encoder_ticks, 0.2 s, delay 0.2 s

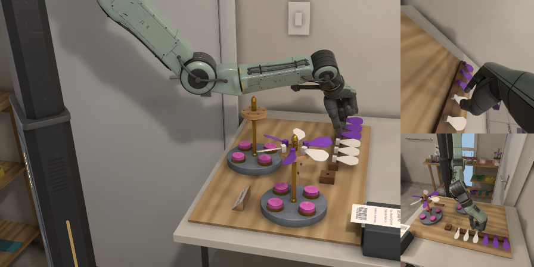R joints 28 33 64 29 -72 -70, 724 -229 944, 12 -16 -98, 82 58 0, 9, tips 19 36 148, 21 76 150, 8 53 89, -13 48 80. Torso joints 773. Base. Camera -269 -1365 1622, 38 83 -42, 90 -44 -6
2365,2424,2776,2383,1233,1251,9,19,36,148,21,76,150,8,53,89,-13,48,80,773,0,0,2048

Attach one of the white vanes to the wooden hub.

2371,2444,2710,2430,1225,1112,10,19,36,148,21,76,149,8,53,89,-13,48,80,773,0,0,2048
